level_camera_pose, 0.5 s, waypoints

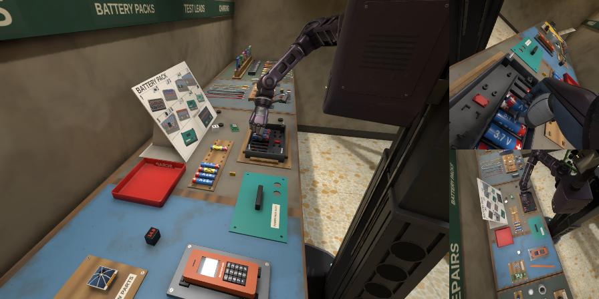R 137 425 747, 0 100 8, -32 7 -95, 5, tips 14 27 104, 14 52 105, 6 38 53, -9 36 47, -18 35 43. Base. Camera 1266, -1 54 84, 100 1 0
R534606437500600508468507405005t500500500i500500500m500500500r500500500l500500500 B500500500

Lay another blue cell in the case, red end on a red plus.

R534609437500600508468507405000t502517494i502485494
